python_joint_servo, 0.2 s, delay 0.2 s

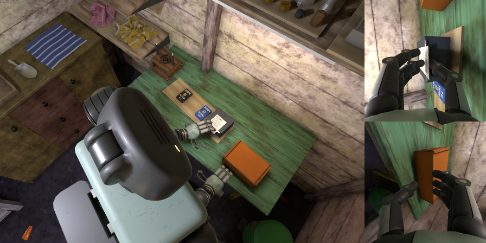R joints -25 19 -50 109 41 -22 2, 365 -51 94, 80 16 -58, 56 11 82, 30, tips 0 -25 145, 23 23 147, 0 23 147, -23 23 147. L joints 5 43 -80 92 55 -8 41, 461 184 90, 93 -23 -29, -28 7 -96, 5, tips 0 14 145, 23 -19 147, 0 -9 144, -23 -18 146. Torso joints 909. Base. Camera 83 -133 1212, 22 35 -91, 83 -56 -1
right.servo_j([-0.434, 0.326, -0.873, 1.896, 0.712, -0.376, 0.029])
right.gripper.move(0.030)
right.move_thumb(0.000, -0.025, 0.145)
right.move_index(0.023, 0.023, 0.147)
right.move_middle(0.000, 0.023, 0.147)
right.move_ring(-0.023, 0.023, 0.147)
left.servo_j([0.092, 0.748, -1.390, 1.605, 0.959, -0.140, 0.716])
left.gripper.move(0.005)
left.move_thumb(0.000, 0.014, 0.145)
left.move_index(0.023, -0.019, 0.147)
left.move_middle(0.000, -0.009, 0.144)
left.move_ring(-0.023, -0.018, 0.146)
torso.move(0.909)
base.move(0.000, 0.000, 0.000)

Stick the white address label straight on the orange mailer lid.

right.move_index(0.023, 0.024, 0.148)
left.gripper.move(0.000)
left.move_index(0.023, -0.018, 0.146)
left.move_middle(0.000, -0.002, 0.141)
